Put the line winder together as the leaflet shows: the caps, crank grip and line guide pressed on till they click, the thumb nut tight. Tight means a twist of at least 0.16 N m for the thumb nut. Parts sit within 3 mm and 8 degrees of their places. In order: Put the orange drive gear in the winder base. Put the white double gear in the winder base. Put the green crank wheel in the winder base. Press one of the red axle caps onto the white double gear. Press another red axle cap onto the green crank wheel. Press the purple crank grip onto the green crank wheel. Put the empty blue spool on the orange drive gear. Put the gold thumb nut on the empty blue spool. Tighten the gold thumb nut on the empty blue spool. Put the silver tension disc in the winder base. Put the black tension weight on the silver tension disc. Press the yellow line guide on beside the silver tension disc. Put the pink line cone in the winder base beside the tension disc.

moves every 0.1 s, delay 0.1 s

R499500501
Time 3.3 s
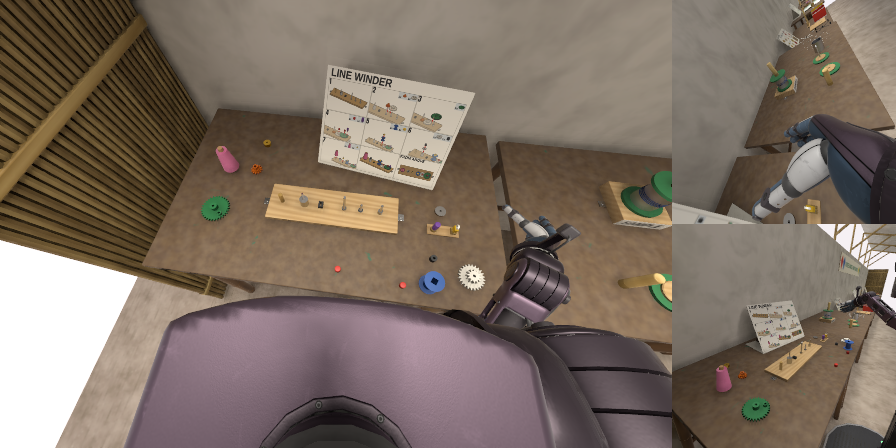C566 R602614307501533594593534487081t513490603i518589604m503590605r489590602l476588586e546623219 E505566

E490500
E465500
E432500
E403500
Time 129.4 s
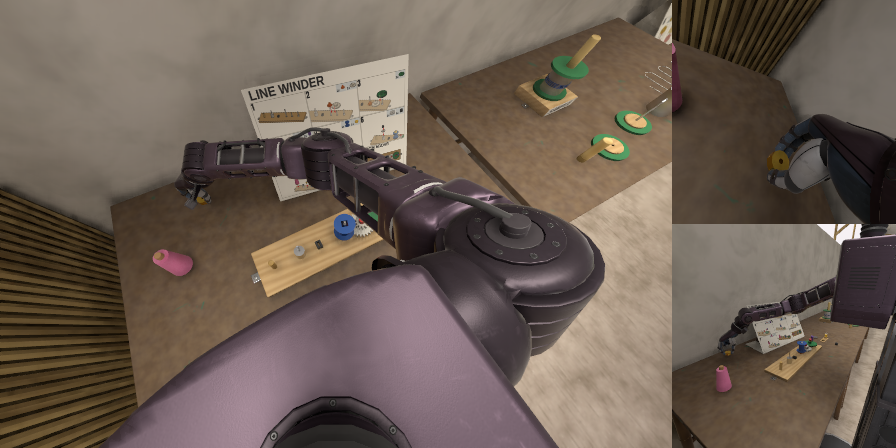C566 R411638333500600500405500531022t513522605i520556605m506557605r492534548l482534544e499584319 E470566

R517470513t501514496
R515480512r499501499e515488513
R509490507i498493498
hold
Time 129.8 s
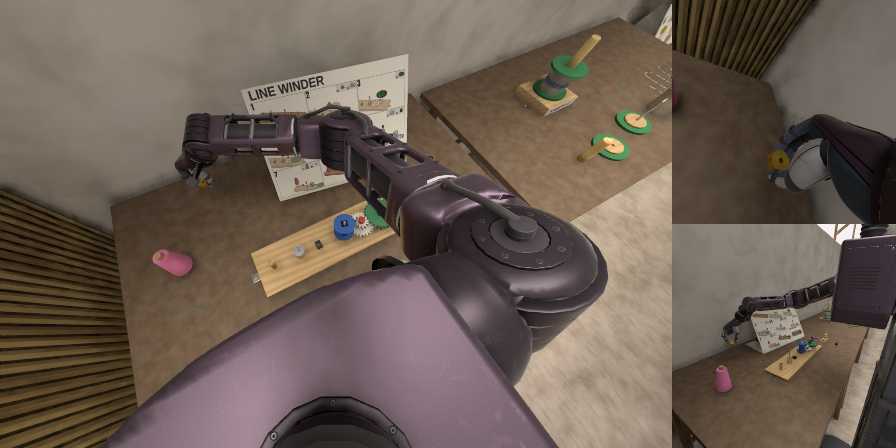C566 R417627338500600500405500531021t513523604i521556605m505557605r492535547l482535543e506579326 E470566

hold
hold
B498499500
B492495500
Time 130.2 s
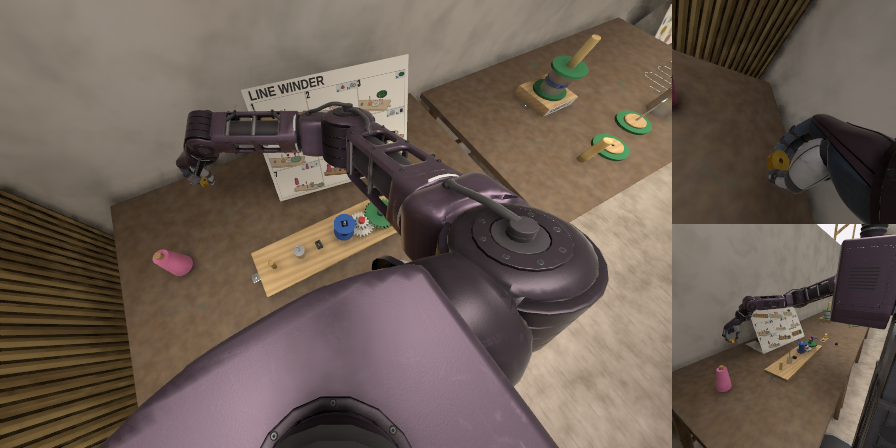C566 R418627339500600500405500531021t513523604i520556605m505557605r491536547l482535543e507578327 E470566

B482489500
B472482500
B464476500
B457472500
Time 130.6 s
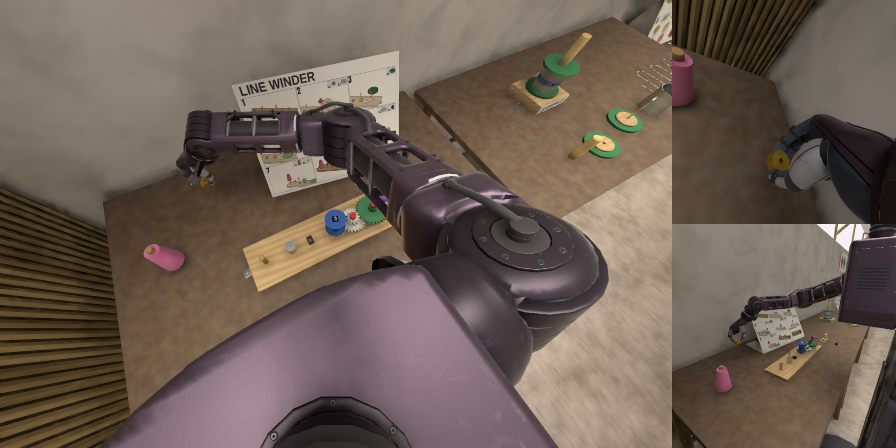C566 R418627338500600500405500531021t513523604i520556605m505557605r491536547l482535543e506578327 E470566

B450468500
R500499499 B446466500
B443464500
B442463499
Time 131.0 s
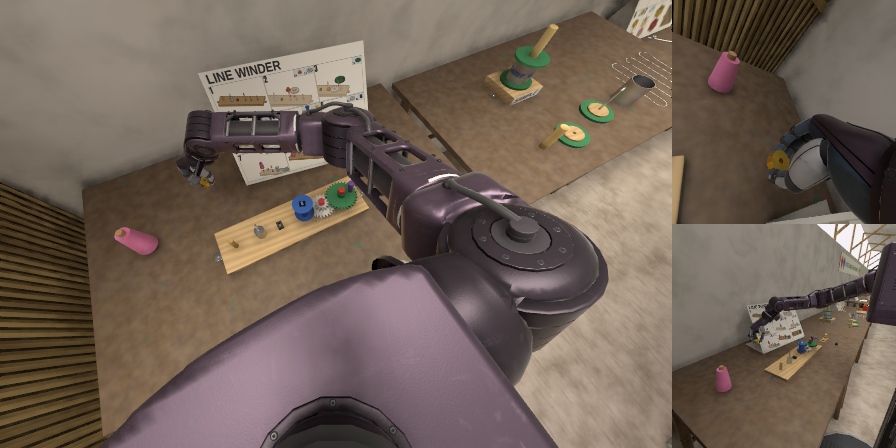C566 R418627339500600500405500531021t513523604i520556605m505557605r491536547l482535543e504578328 E470566

B442463500
B444464500
B447466500
B452469499
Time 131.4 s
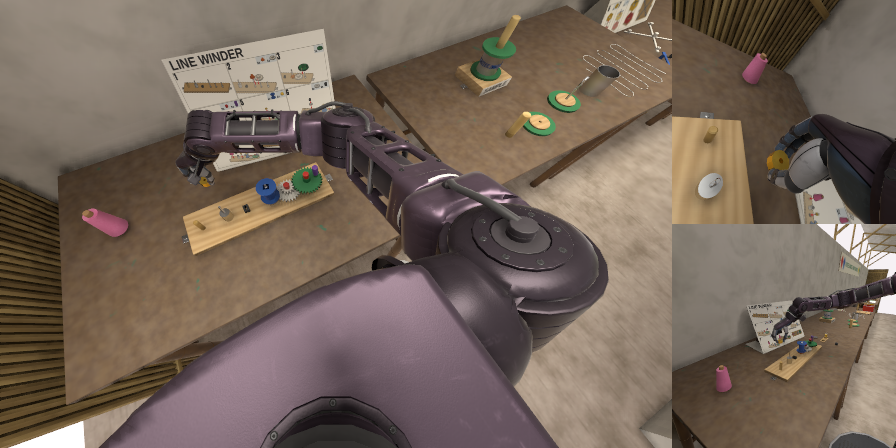C566 R417627339500600500405500531021t513523604i520556605m505557605r491536547l482535543e506578327 E470566

B459474500
B467479500
B475484500
B484490500
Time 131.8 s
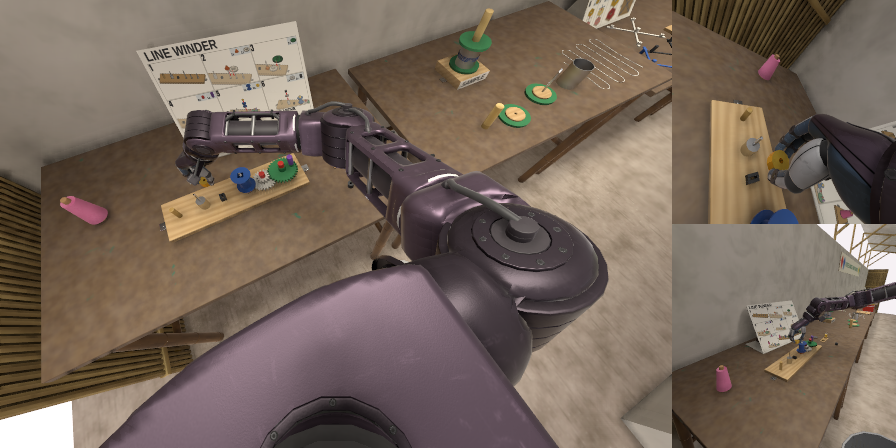C566 R417627339500600500405500531021t513523604i520556605m505557605r491536547l482535543e504578328 E470566

hold
hold
hold
hold
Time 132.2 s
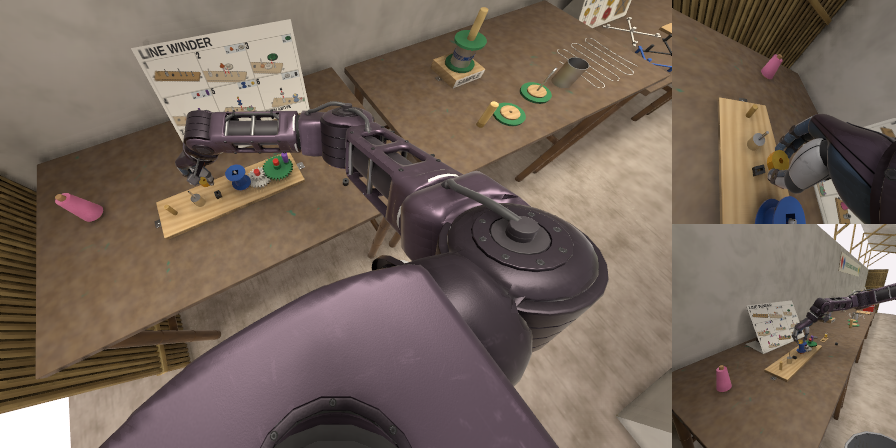C566 R418627339500600500405500531021t513523604i520556605m505557605r491536547l482535543e507578326 E470566

hold
hold
hold
hold
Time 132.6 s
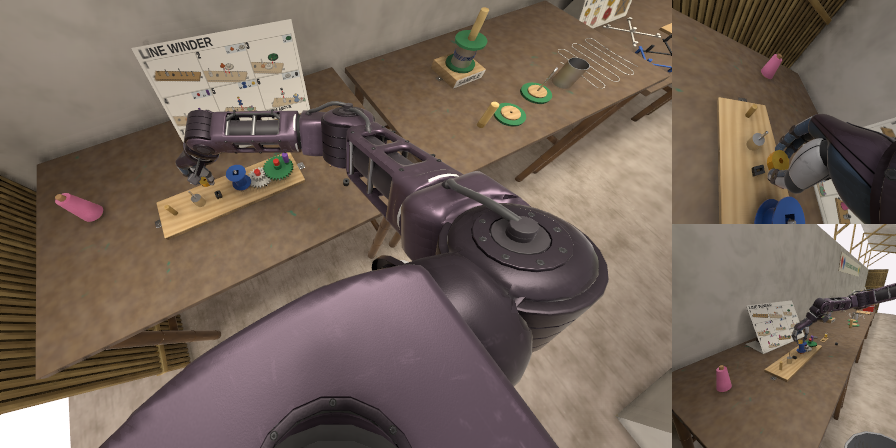C566 R418627339500600500405500531021t513523604i520556605m505557605r491536547l482535543e507578327 E470566

hold
hold
R507497506
R515495513
R523495521
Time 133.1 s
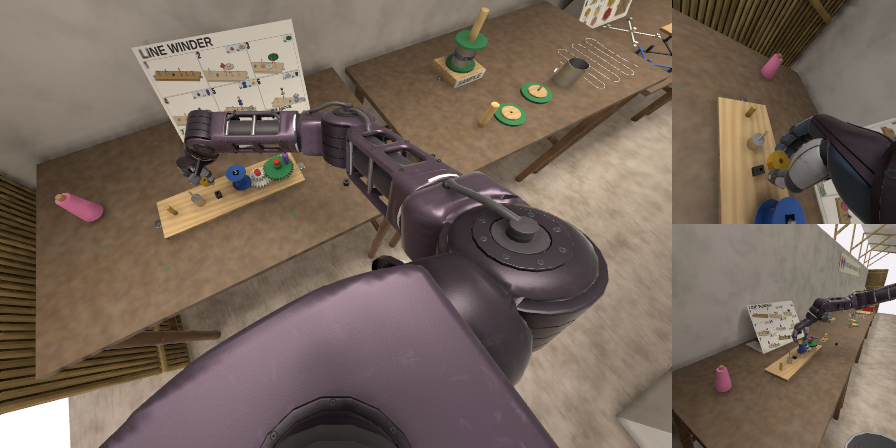C566 R418627339500600500405500531021t513523604i520556605m505557605r491536547l482535543e507578327 E470566

R526498523t500512497
R525502523
R520505519
R513507512
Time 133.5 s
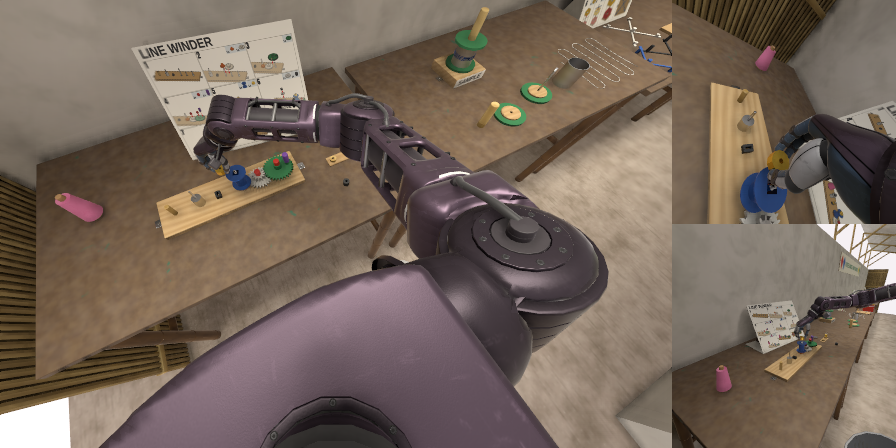C566 R428627349500600500405500531021t512523604i520556605m505557605r491536547l482535543e517578330 E470566

R507509506
R503507501
hold
hold
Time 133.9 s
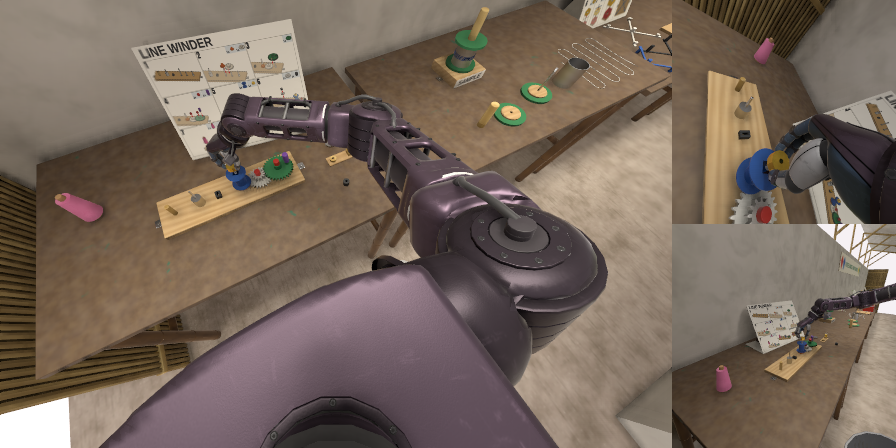C566 R431630352500600500405500531021t512523604i520556605m505557605r491536547l482535543e518579330 E470566

hold
R499500499
R498502499
R498505498
R499506498
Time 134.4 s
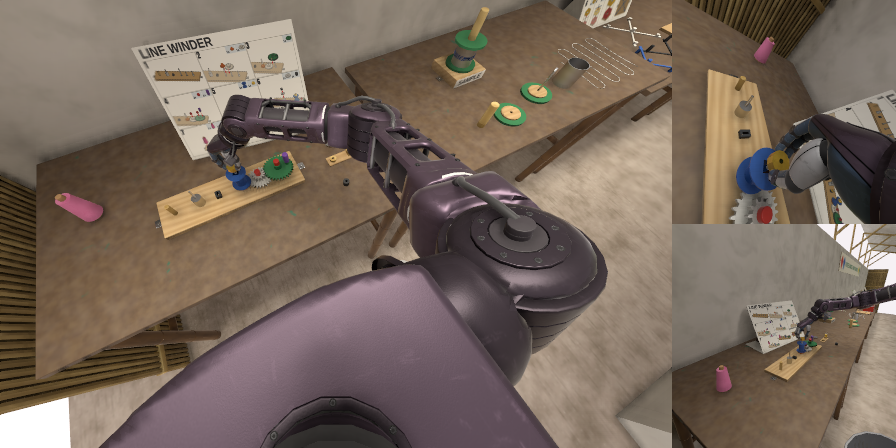C566 R431630352500600500405500531021t512523604i520556605m505557605r491536547l482535543e518579330 E470566

R500506498
R500505499t502513496m501493497
R499504499
R499503499
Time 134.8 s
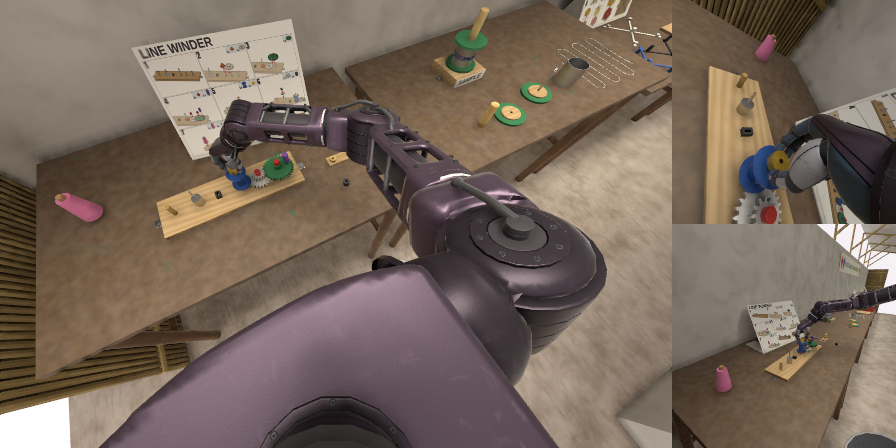C566 R431633352500600500405500531021t512523604i520556605m505557605r491536547l482535543e517580329 E470566

R499502498
R500501498
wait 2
Rt501509498i499496499m500495499
Rt500502500i500499500m500499500
Rt500498500i500502500m500501500
Rt500496500i500504500m500504500
hold
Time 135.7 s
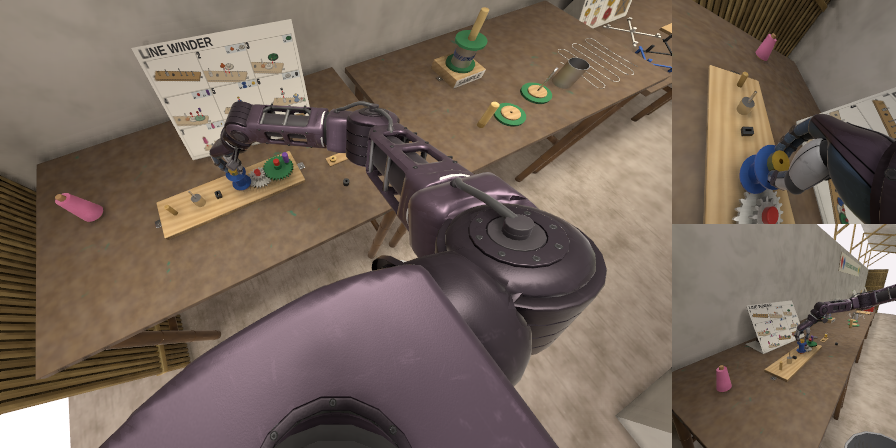C566 R431634352500600500405500531024t512521604i520557605m506558605r491536547l482535543e517581329 E470566

hold
Rr500499502l500499502
R501498505i500501500r500498505l500499503
R505497516r500500504
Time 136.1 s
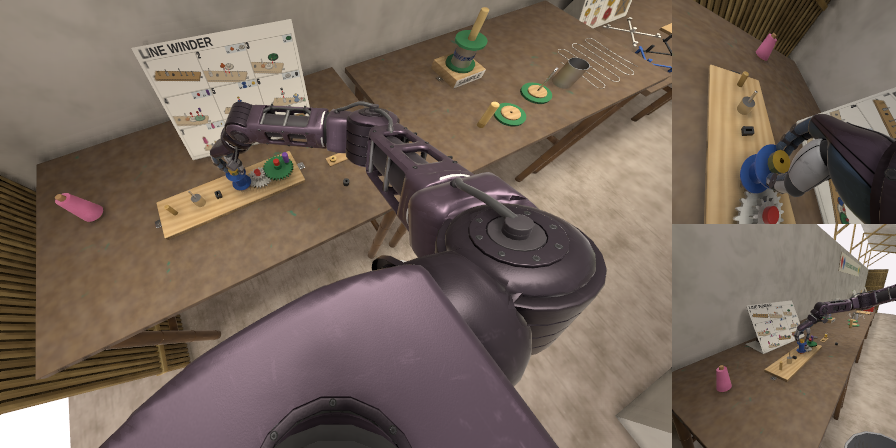C566 R431634352500600500405500531030t512518604i520560605m506561605r491535548l482534544e517581329 E470566

R501497520r500500502l501499504
R492498516t501500500r500500502
R486499501l501499503
R490499484m499500500r500500502
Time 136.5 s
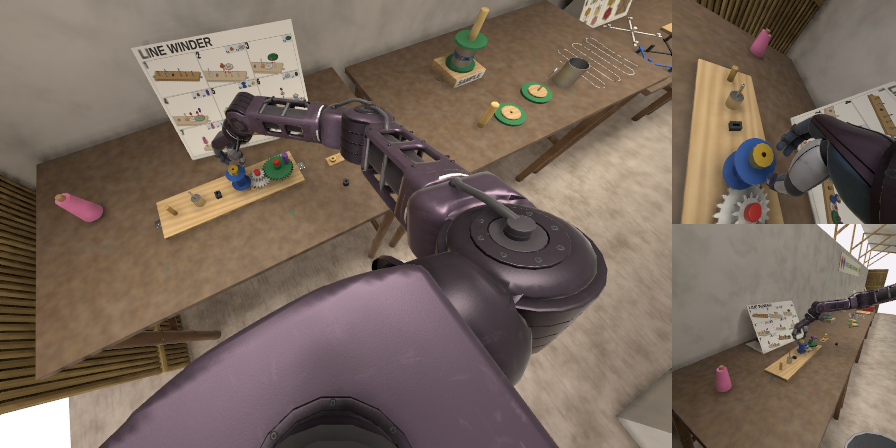C566 R430633359500600500405500531030t512518604i520561605m506561605r491534552l482533548e515579329 E470566

R493500472r500500502e503502500
R489500468t502500500l500500501e498501499
R494499470t507502500
R512499475t508507500r500500501
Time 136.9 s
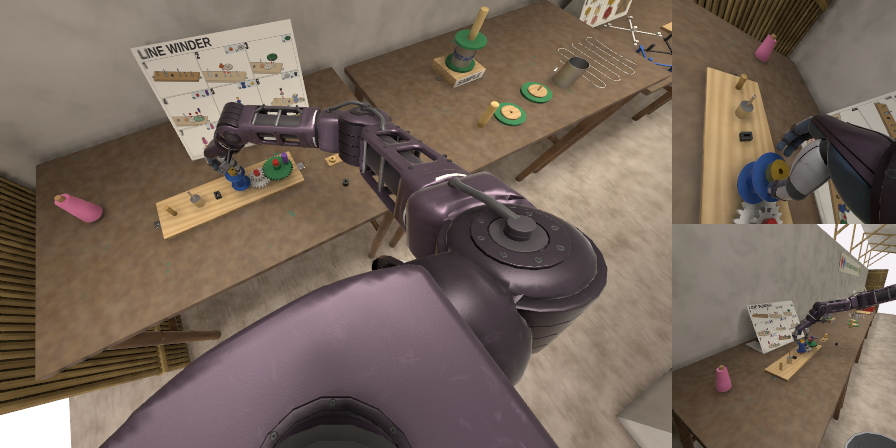C566 R426633348500600500405500531034t511514604i520561605m505561605r491534554l482533550e513580328 E470566

R526500492
R522500511t500501500
R513500524
R512500531
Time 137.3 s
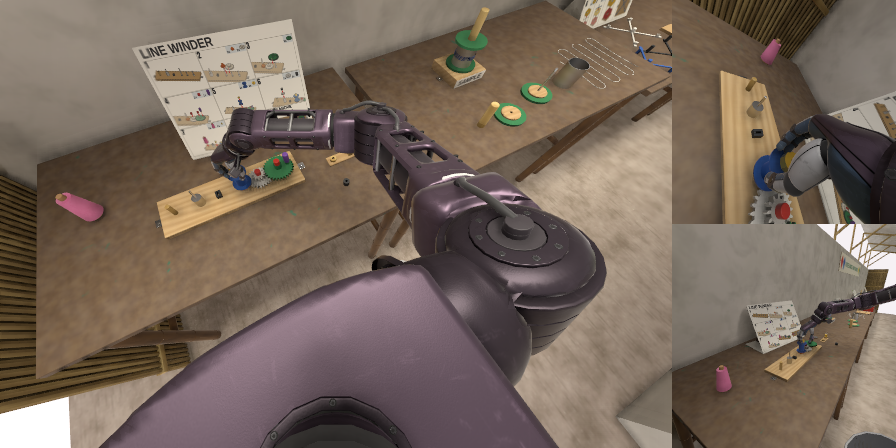C566 R433633348499600500405499530033t514518604i520561605m507567606r491534555l482533550e521581330 E470566

R505501528m498491498
R487501524m500492498
R476500507i499492499m500498499
R480499486i500498500m500501500
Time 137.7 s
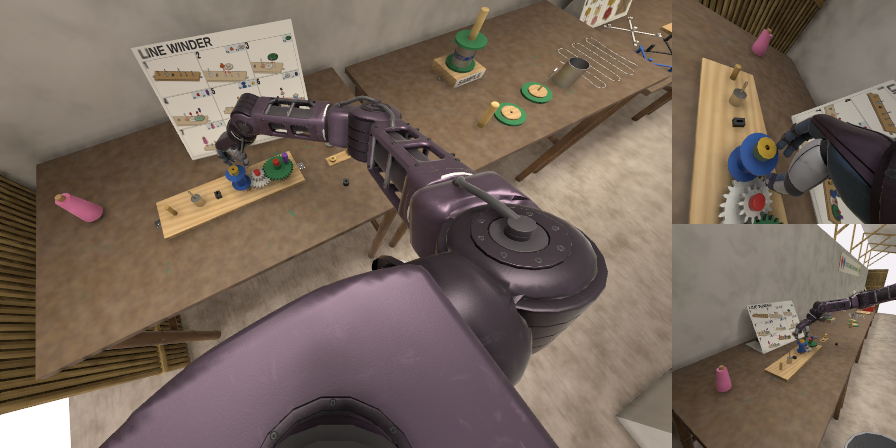C566 R431633358500600500405500531030t513518604i520562605m505559604r491534555l482533550e517579330 E470566

R488499473m500502501
R488499469i500501500
R495499471t507503500
R512499475t508508500
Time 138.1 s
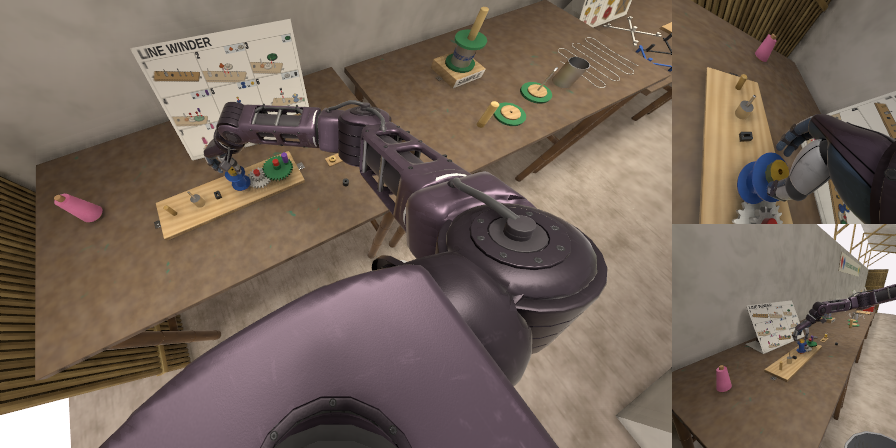C566 R426633350500600500405500531037t509512604i520561605m505561605r491534555l482533550e513580328 E470566

R525500492t503504500e530500507
R521500511t500501500e519496506
R513500524e506493504
R513501531m499496499
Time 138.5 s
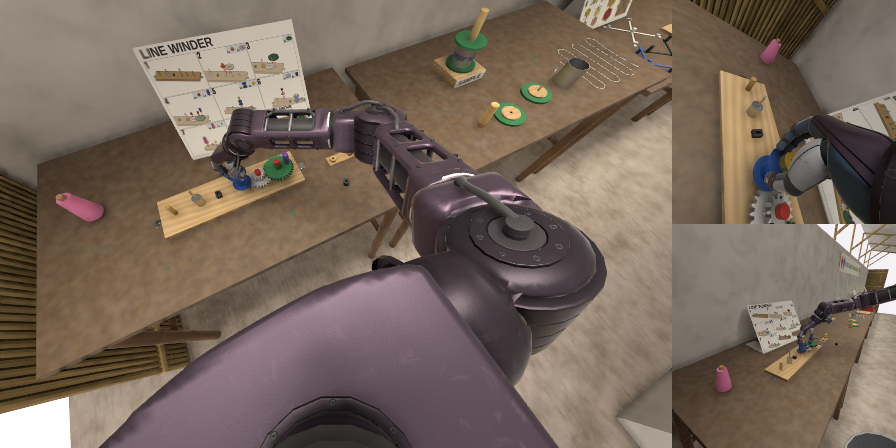C566 R433633349499600500405499530033t514518604i520561605m507567606r491534555l482533550e521580330 E470566

R505501528t499500500m498491498
R487501524i498494500m499492498
R475500507i499491500m500498500
R480499487i500498500m500501500
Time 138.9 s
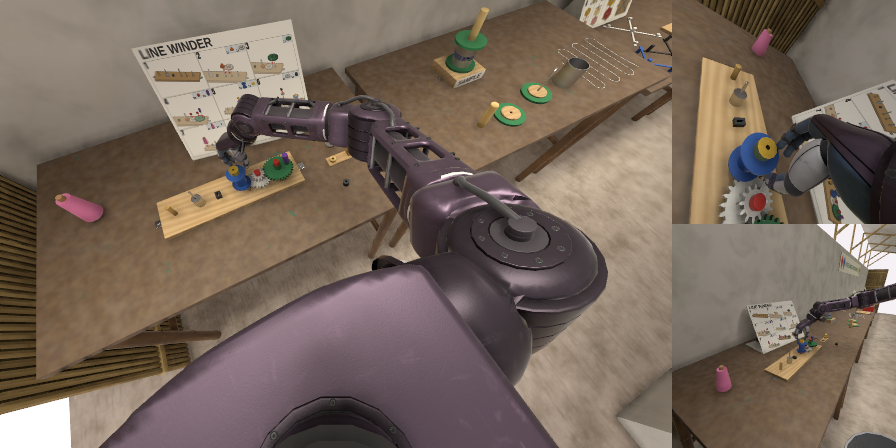C566 R430634358500600500405500531030t513518604i520561605m505559605r491534555l482533550e514578329 E470566

R488499473
R489499469m500501500
R495499471t507503500
R512499475t508507500
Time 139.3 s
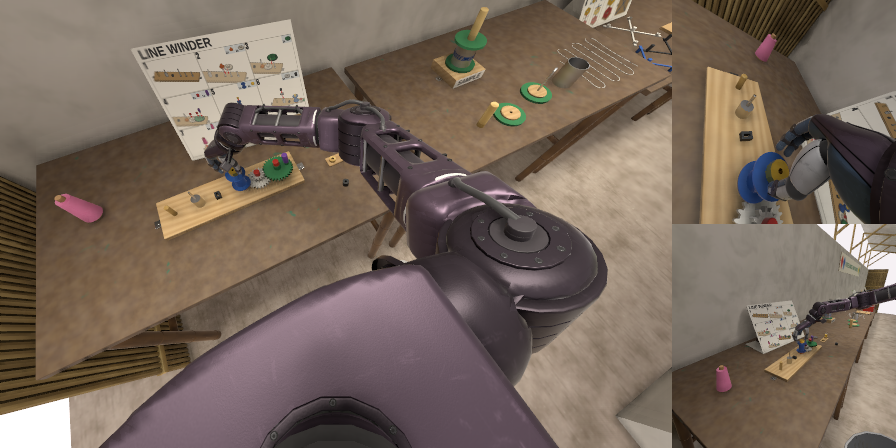C566 R426634350500600500405500531036t509512604i520561605m505561605r491534555l482533550e513579328 E470566

R525500492t503504500
R521500511t500501500
R512500524
R513501531e504492505
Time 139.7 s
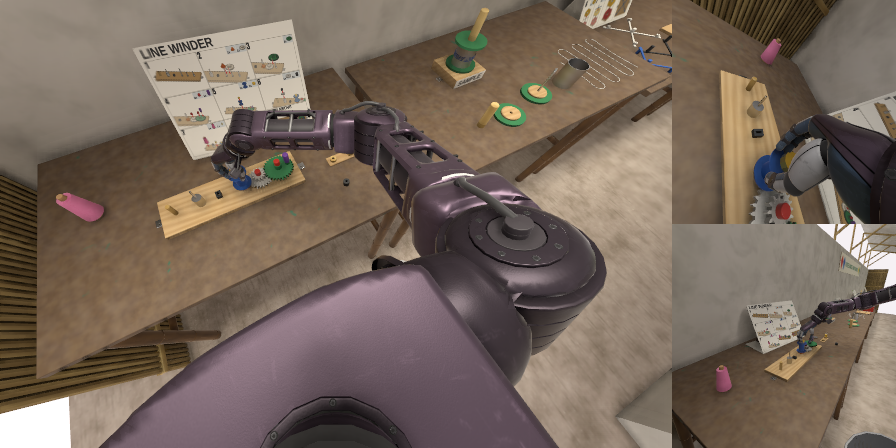C566 R433633348499600500405499530033t513518604i520561605m507567606r491534555l482533550e521581330 E470566

R505501529m498491499
R487501524m499492498
R476500507i498491499m500498499
R480499486i499498500m500501500
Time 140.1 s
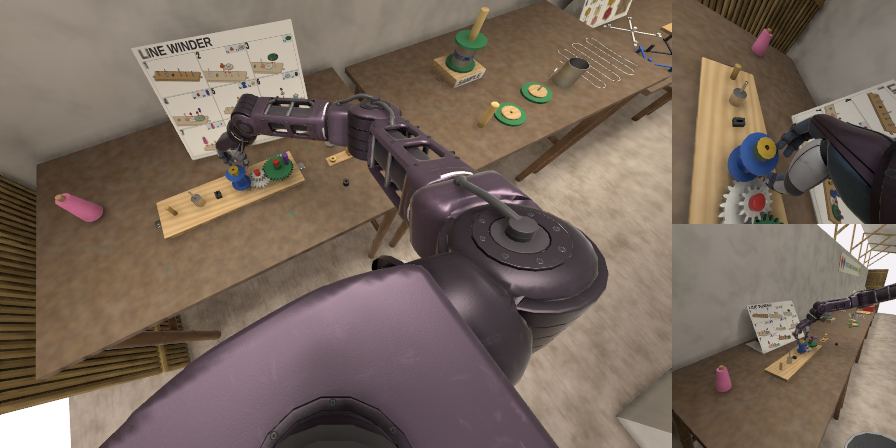C566 R431634358500600500405500531030t513518604i520562605m505559605r491534555l482533550e517578330 E470566

R488499473
R488499470i500501500
R494499471
R512499476t508507500
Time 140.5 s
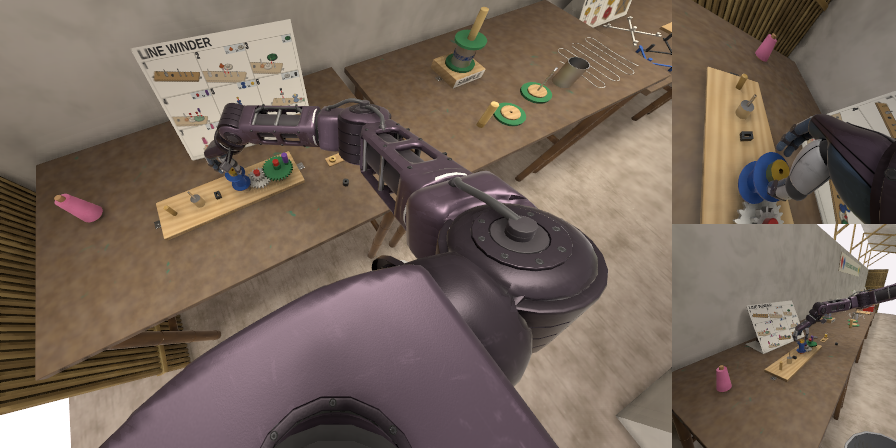C566 R426634350500600500405500531036t509512605i519560605m505561605r491534555l482533550e513579329 E470566

R525500491t503504500
R521500511t500501500
R513499524e506493505
R513500531e505491505
